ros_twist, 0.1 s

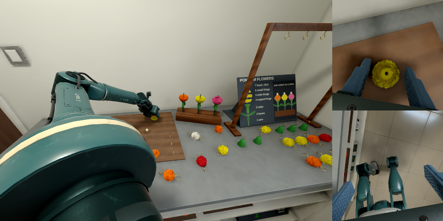R 388 -151 374, 0 0 -100, 0 -100 0, 110. L 408 671 32, 50 29 -82, 53 -85 2, 52. Base. Head 55 32. Camera 81 73 498, 49 69 -54, 82 -58 0

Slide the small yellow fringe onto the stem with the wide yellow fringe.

right_twist: {linear: {x: 0.000, y: 0.000, z: 0.000}, angular: {x: 0.00, y: 0.00, z: 0.00}}
right_gripper: {position: 0.110}
left_twist: {linear: {x: 0.001, y: -0.001, z: -0.032}, angular: {x: 0.00, y: 0.00, z: 0.00}}
left_gripper: {position: 0.052}
cmd_vel: {linear: {x: 0.000, y: 0.000}, angular: {z: 0.00}}
head: {pan: 0.00, tilt: 0.00}
